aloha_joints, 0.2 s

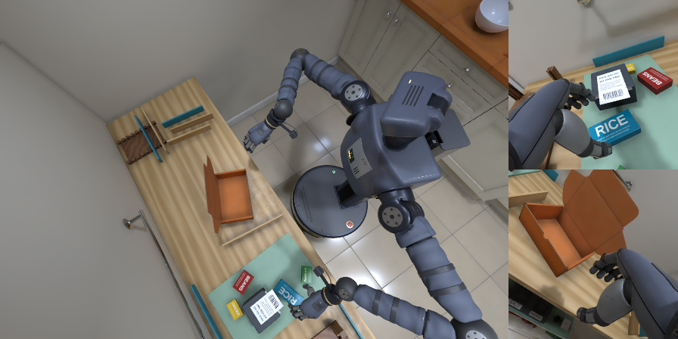R joints 56 64 -56 135 49 -71 41, 468 -191 993, 16 -2 -99, 89 43 14, 60, tips 15 9 125, 21 84 126, 4 84 126, -12 84 122, -28 87 110. L joints 35 105 -62 132 23 -45 113, 425 444 942, 30 -14 -94, -77 -62 -16, 75, tips 15 -2 125, 21 -91 125, 4 -92 125, -13 -92 122, -27 -92 108. Torso joints 689. Base. Camera 512 248 1995, -1 -31 -95, -98 18 -5
[0.609, 1.841, -1.088, 2.310, 0.403, -0.779, 1.972, 0.78, 0.015, -0.002, 0.125, 0.021, -0.091, 0.125, 0.004, -0.092, 0.125, -0.013, -0.092, 0.122, -0.027, -0.092, 0.108, 0.981, 1.119, -0.975, 2.362, 0.861, -1.234, 0.721, 0.62, 0.015, 0.009, 0.125, 0.021, 0.084, 0.126, 0.004, 0.084, 0.126, -0.012, 0.084, 0.122, -0.028, 0.087, 0.110, 0.689, 0.000, 0.000, 0.000]

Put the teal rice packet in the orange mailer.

[0.623, 1.827, -1.206, 2.234, 0.276, -0.688, 2.143, 0.79, 0.015, -0.002, 0.125, 0.021, -0.092, 0.125, 0.004, -0.092, 0.125, -0.013, -0.092, 0.122, -0.027, -0.094, 0.107, 0.982, 1.117, -0.976, 2.360, 0.861, -1.235, 0.720, 0.62, 0.015, 0.009, 0.125, 0.021, 0.084, 0.126, 0.004, 0.084, 0.126, -0.012, 0.085, 0.122, -0.028, 0.087, 0.110, 0.689, 0.000, 0.000, 0.000]
